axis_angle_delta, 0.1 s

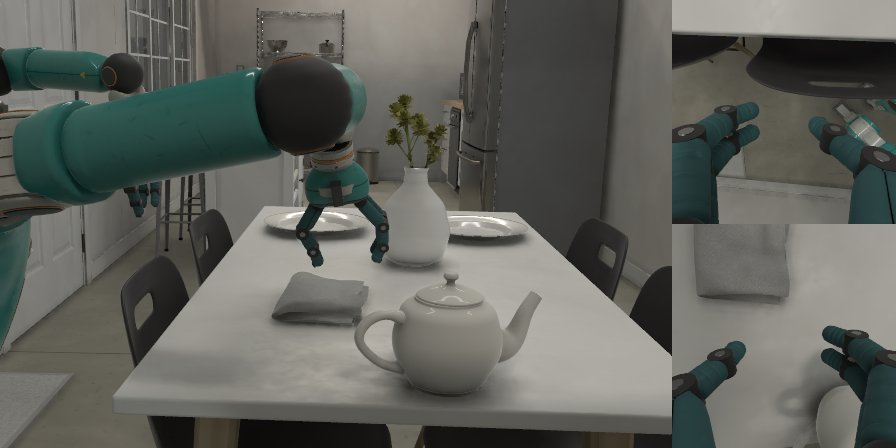R 538 -288 884, 32 11 -94, 70 -70 16, 70, tips 0 -44 146, 12 42 147, -12 43 147. L 472 170 905, 14 0 -99, -73 -68 -11, 45, tips 0 31 146, 12 -31 147, -12 -31 147. Camera -246 -1051 1140, 69 70 -19, 71 -70 2

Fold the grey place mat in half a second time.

right position: -0.4 0.0 0.8; rotation: -0.22 0.94 0.25 0.2; gripper: 7.0; thumb: 0.0 0.0 0.0; index: 0.0 0.0 0.0; middle: 0.0 -0.1 0.0
left position: 0.0 0.0 0.0; gripper: 4.5; thumb: 0.0 0.0 0.0; index: 0.0 0.0 0.0; middle: 0.0 0.0 0.0
